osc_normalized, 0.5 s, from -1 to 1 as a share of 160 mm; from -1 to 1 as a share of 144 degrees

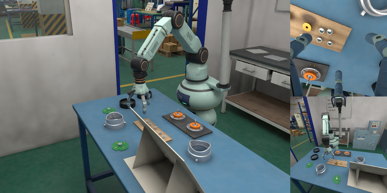R 514 173 110, -1 1 -100, -17 -99 -1, 115, tips 0 -65 147, 57 32 147, -56 33 147. Base. Camera 1127 1366 749, -44 -81 -39, -88 48 0

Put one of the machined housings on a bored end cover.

[0.688, -0.189, 0.001, -0.003, 0.001, -0.030, -0.62, 0.000, 0.000, 0.000, 0.000, 0.000, 0.000, 0.000, 0.000, 0.000, 0.000, 0.000, 0.000]
